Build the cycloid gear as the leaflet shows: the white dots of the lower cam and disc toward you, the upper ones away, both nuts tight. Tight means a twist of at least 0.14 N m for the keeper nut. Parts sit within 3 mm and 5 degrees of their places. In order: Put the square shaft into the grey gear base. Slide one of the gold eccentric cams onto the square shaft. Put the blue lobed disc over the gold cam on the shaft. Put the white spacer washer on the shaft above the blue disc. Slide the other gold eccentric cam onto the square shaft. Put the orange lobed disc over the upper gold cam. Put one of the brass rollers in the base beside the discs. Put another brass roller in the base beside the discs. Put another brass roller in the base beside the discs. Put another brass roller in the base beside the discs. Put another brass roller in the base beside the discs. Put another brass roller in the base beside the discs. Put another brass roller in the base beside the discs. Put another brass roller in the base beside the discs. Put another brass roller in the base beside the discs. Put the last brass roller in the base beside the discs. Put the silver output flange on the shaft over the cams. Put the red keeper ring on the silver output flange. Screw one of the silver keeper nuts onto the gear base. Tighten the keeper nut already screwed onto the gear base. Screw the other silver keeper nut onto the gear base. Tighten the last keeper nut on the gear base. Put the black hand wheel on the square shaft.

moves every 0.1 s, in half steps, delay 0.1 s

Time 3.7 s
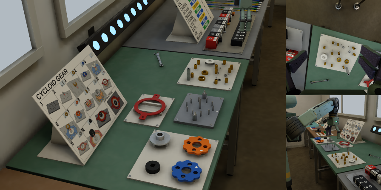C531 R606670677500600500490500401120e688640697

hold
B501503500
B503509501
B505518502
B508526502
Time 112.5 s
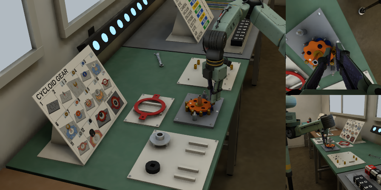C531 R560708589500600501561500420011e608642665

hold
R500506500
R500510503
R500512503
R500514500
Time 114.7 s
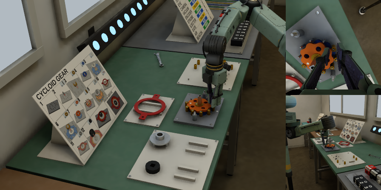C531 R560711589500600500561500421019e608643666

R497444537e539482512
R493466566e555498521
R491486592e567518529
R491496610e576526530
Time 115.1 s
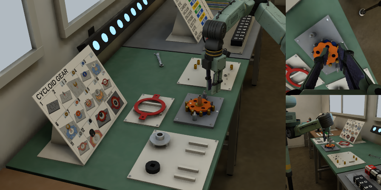C531 R560700597500600500561500420025e616640668

R489500617e575524526
R491500618e567524519
R491500618e557522514
R491500618e552518511
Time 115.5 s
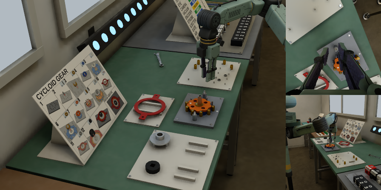C531 R558699622500600500561500421025e632646673

R489502620e541516507
R489502617e531516505
R489500620e524512503
R489500617e514506501
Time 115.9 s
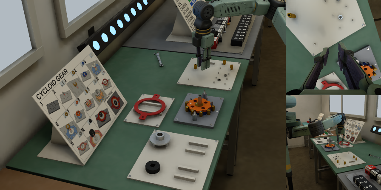C531 R556699648500600499561499421025e641650675

R489500617e507508502
R488502613e498508501
R491510597e496508501
R493522577503498500500e491512502
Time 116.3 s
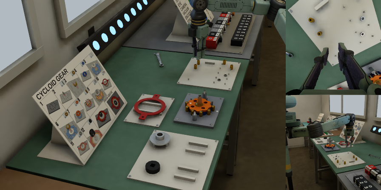C531 R554699674500600499561499420025e643652676

R493544551e495522504
R495560522e501530504
R497552505e503526503
R500536500e504516502
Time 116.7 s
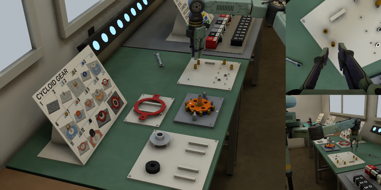C531 R553708686500600500561500421025e642657676

R499518498
hold
hold
hold
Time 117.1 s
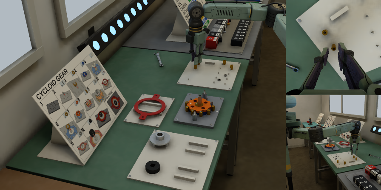C531 R553713686500600500561500421025e643659677

R500512500500502500500
R500522500
R500522500
R500514500
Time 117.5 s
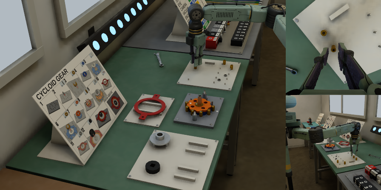C531 R553716685500600500561500420025e643661677

hold
hold
R500500500500500500484
hold
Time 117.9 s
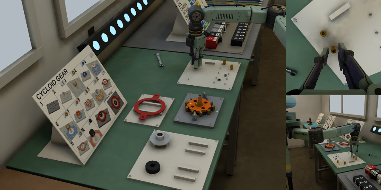C531 R553717685500600500561500420025e643662677

hold
hold
hold
hold
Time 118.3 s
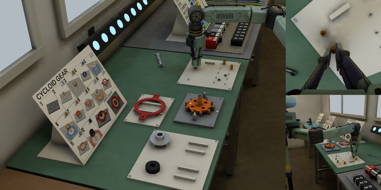C531 R553717685500600500561500420011e643662677

R500500500500500500497
hold
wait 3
R500488500
R500474500
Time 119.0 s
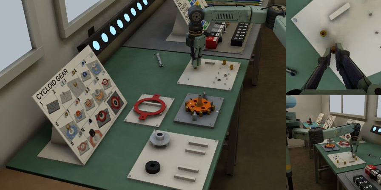C531 R553717685500600500561500420011e643662677

R500450500
R499434496e496462495
R502438477500504500500e499464496
R503452458500506500500e505472496
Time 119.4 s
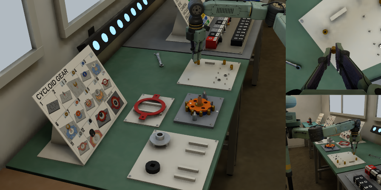C531 R553707685500600500561500420011e642657676

R507474431500510500500e506484498
R509490408499512498500e506488498
R511498396499514498500e503486497
R511498393498514501500e497486497
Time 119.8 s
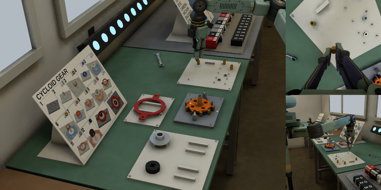C531 R554701671500600501555501416011e644652676

R511498393498514501500e490490498
R510500392499516498500e482486497
R509500390499516498500e473486497
R510498392497514500500e469484495
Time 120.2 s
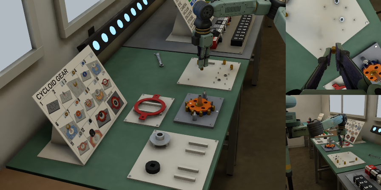C531 R557700647500600501545501411011e642649675

R511498390497514500500e461480491
R510498392497514500500e453478488
R510498389499516498500e446474486
R508498393500516500500e443470483
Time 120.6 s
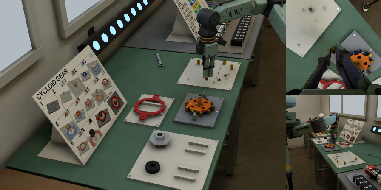C531 R559700623500600501535501406011e633644673

R511500402498512501500e442476478
R508504417497510500500e449482480
R505518441497508500500
R502534469
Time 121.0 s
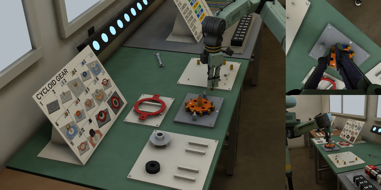C531 R561700602500600501525501403011e621638669

R500536487
R500528497
R500516500
hold
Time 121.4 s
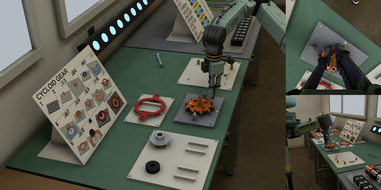C531 R561707597500600500524500403011e616641668

R500500500
R500500500500502500500
hold
R500500500500500500500
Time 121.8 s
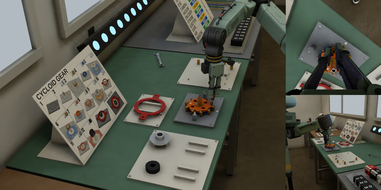C531 R561708597500600500523500403011e617641668

hold
R498504501
R498510501500498500500
R498512501
R500514500
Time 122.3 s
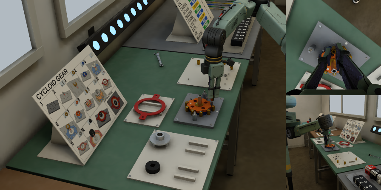C531 R561709598500600500524500403011e616642668

R500518500e497502500
R500520500e497502500
R500518500
R500514500
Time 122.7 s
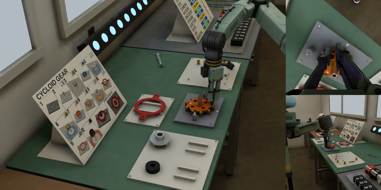C531 R561713598500600500524500403011e616642669

R500508500
hold
hold
R500500500500500500507
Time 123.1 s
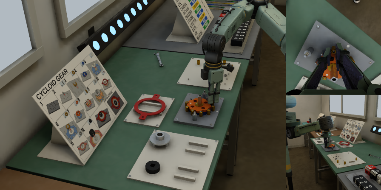C531 R561715598500600500524500403011e615643669

hold
hold
hold
R500498500
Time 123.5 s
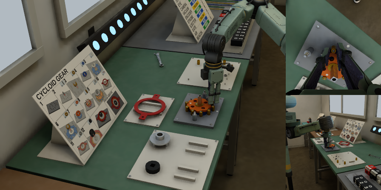C531 R561715598500600500524500403018e615643669

R500486500
R500474503
R502460509
R508454519500500500506
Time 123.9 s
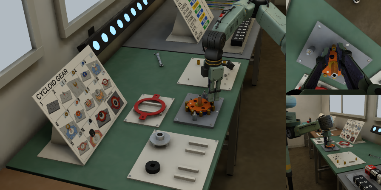C531 R561711598500600500524500403018e616642669

R519468544e556492513
R529488570e582506522
R537498589e602518524
R543500603e615524520
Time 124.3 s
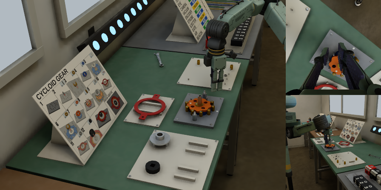C531 R566705610500600500524500403024e628641671

R546500606e615526512
R546500606e610526503
R544500604e601524495
R544500607e594526490
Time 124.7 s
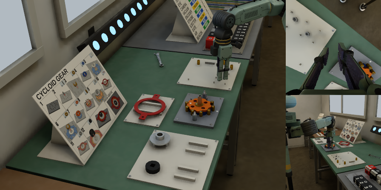C531 R576705632500600500524500403024e653647674

R545500609e585524485
R544500607e577516482
R546500606e567512480
R544500607
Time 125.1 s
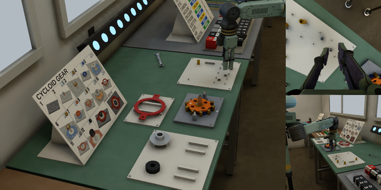C531 R586705656500600499524500403024e673653671

R542500598
R536504588
R526520562e522512492
R516536537e512512495
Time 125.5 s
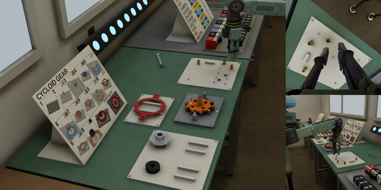C531 R595705676500600499524499403024e683657667

R506538516
R501530504
R499516498
hold
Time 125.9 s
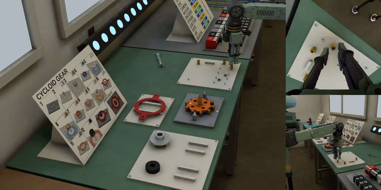C531 R596713679500600500524500403024e685660667

hold
hold
R500510503500502500500
R500520503
R500520500500502500500
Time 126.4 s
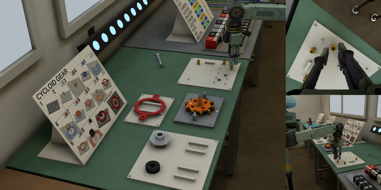C531 R596714679500600500523500403024e685661667

R500514500
R500508500
hold
hold
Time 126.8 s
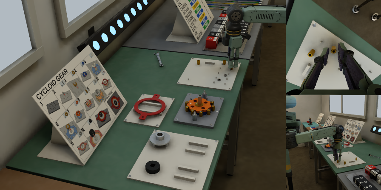C531 R596717679500600500523500403024e685663667

R500500500500500500484
hold
hold
hold
hold
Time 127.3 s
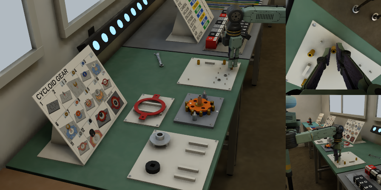C531 R596717679500600500523500403012e685663667

hold
hold
hold
R500486500
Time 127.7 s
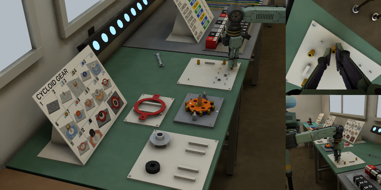C531 R596717679500600500523500403011e685663667

R500470500
R499446498e499468498
R496430493e496458498
R488440476e486464502
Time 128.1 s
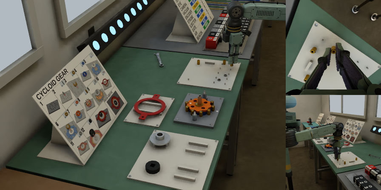C531 R596710679500600500523500403011e685659667

R475460453e477474507
R460480426e464478513
R452492410e452482518
R447498401e440482519
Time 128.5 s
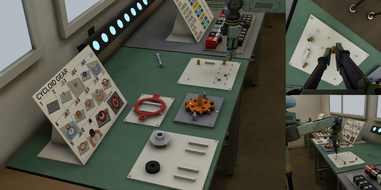C531 R591701669500600501523501403011e680653668

R445500399e432480519
R447498398e422480517
R447498398e414478513
R447498398e407476508
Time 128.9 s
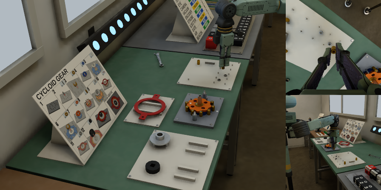C531 R579700647501600501523501403011e664648672

R446498396e399474502
R446498396e397472496
R444498398e390474489
R449500407e398480482
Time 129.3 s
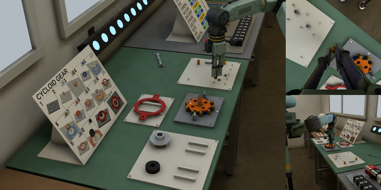C531 R567700624501600501523501403011e642641673

R455502417e410482477
R468518438
R481534466
R493538485
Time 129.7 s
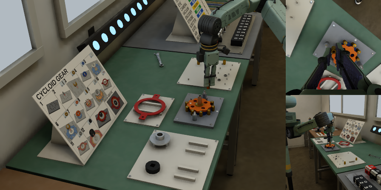C531 R557701607501600501523501403011e622637669

R497530497
R500516500
hold
hold
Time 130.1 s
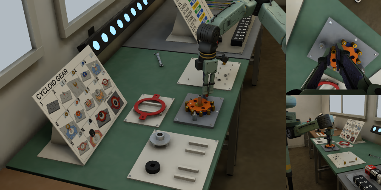C531 R556708605500600500523500403011e619640669

R500506500500498500500
R500510500
R500512500
R500514500
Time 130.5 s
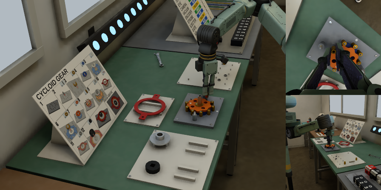C531 R556709605500600500523500403011e619641669

R500518500
R500520500
R500520500
R500516500
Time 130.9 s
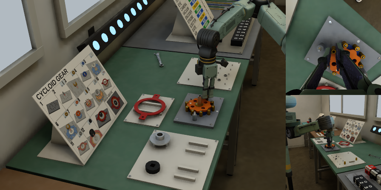C531 R556713605500600500523500403011e618643670

hold
hold
hold
R498500501500500500514
R500500500500500500507e502492499
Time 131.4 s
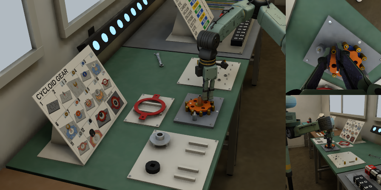C531 R556715605500600500523500403011e618644670

R500500500
hold
R501494502
R500482500
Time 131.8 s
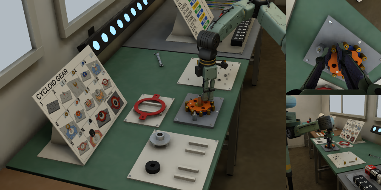C531 R556715605500600500523500403019e618643670

R500466500
R500452503
R502454517500500500505
R501472538
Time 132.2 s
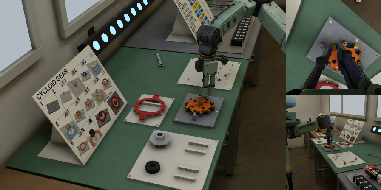C531 R556708605500600500523500403019e619641669

R501490565e547502512
R500498589e557510514
R500500605e564516516
R501502609e561516513
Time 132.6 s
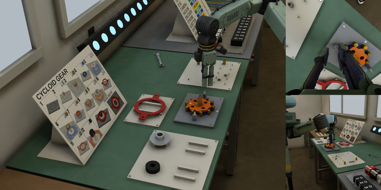C531 R556704618500600500523500403024e629641672

R503502611
R503502611
R503502611e538514504
R501502612e531510502
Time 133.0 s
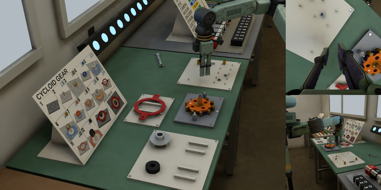C531 R557704642500600500523500403024e642646674

R501500609e523510502
R501502609e517508501
R501502609e510510502
R501500609e503512503
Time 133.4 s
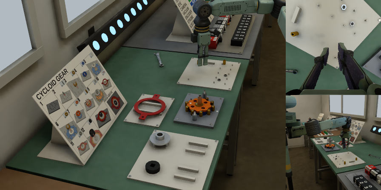C531 R558704667500600499524499403024e647648675

R502502607e497510503
R501502597e493506501
R498512575
R498530547
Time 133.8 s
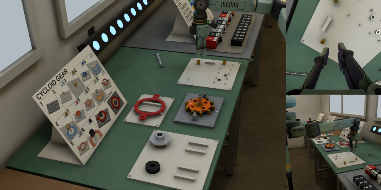C531 R559705690500600499523499403024e647651675

R498540523
R498534507
R499522498
hold
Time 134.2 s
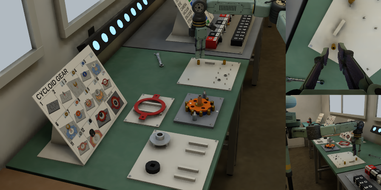C531 R558712697500600500523500403024e646655676

R500502500
hold
hold
R500510500
R500520503
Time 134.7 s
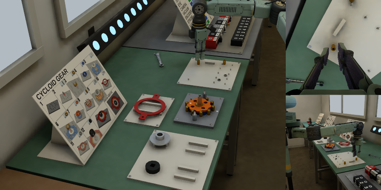C531 R558713697500600500523500403024e646656676

R500520503e503504500
R500514500
R502506499
R500504500
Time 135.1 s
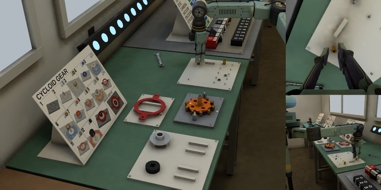C531 R558717697500600500523500403024e646657676

hold
R500500500500500500485
hold
hold
